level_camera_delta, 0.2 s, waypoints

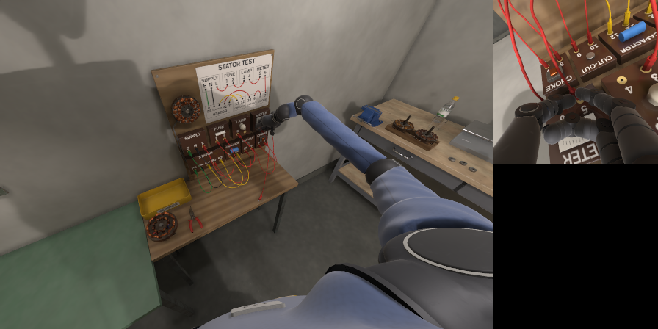R 91 643 945, -35 73 59, -93 -34 -12, 0, tips 0 -12 173, 15 8 173, -15 -25 120. Base. Head -20 45. Camera 931, 0 72 70, 100 0 0

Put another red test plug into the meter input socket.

R497499505501500500501t500515492i500482490m500500500 B500500500
